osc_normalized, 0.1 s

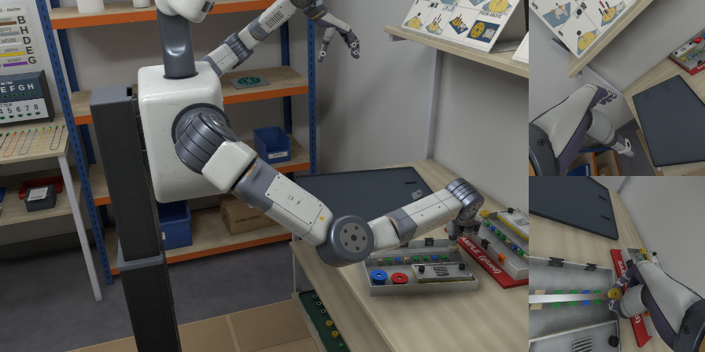R 685 -198 56, -1 -1 -100, 68 74 -1, 9, tips 15 30 124, 16 63 125, 7 45 63, -10 42 56, -22 42 51. L 551 297 464, 0 0 -100, -100 0 0, 96, tips 15 12 123, 21 -106 124, 4 -106 125, -13 -107 122, -28 -104 102. Base. Camera -8 -1138 814, 19 88 -44, 97 -23 -6

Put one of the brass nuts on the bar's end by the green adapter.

[0.000, 0.000, -0.004, 0.000, 0.000, 0.000, 1.00, 0.000, 0.000, 0.000, 0.000, 0.000, 0.000, 0.000, 0.000, 0.000, 0.000, 0.000, 0.000, 0.000, 0.000, 0.000, 0.000, 0.000, 0.000, 0.000, 0.000, 0.000, -1.00, 0.000, 0.000, 0.000, 0.000, 0.000, 0.000, 0.000, 0.000, 0.000, 0.000, 0.000, 0.000, 0.000, 0.000, 0.000, 0.000, 0.000, 0.000]
